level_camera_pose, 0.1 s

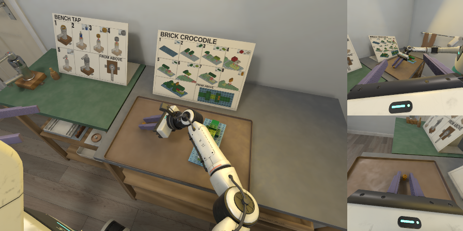R -135 665 459, -75 57 34, 41 0 91, 29. L -424 427 301, 96 7 26, 27 -29 -92, 128. Base. Camera 692, -1 80 60, 100 1 0
R466666365425557534541500591029 L394607325596507526527471408128 B500500500

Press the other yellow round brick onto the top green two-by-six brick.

R466666365425558534541500591000
